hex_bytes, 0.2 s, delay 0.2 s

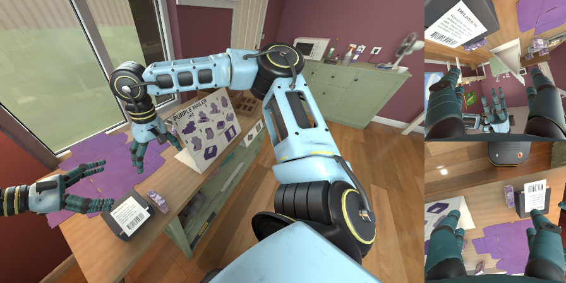R -168 323 305, 0 100 0, -73 0 -68, 112, tips 19 -66 131, 19 66 131, -19 66 131, -19 -66 131. L -321 371 229, 67 49 56, -51 -25 82, 112, tips 19 66 131, 19 -66 131, -19 -66 131, -19 66 131. Base. Head -43 41. Camera 1390, 0 66 75, 100 0 0

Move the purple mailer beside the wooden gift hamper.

8008008008008008000008008008008008008008008008008008008008499AC5EA67F5292D9000800800800800800800800800800800800800800800800800800
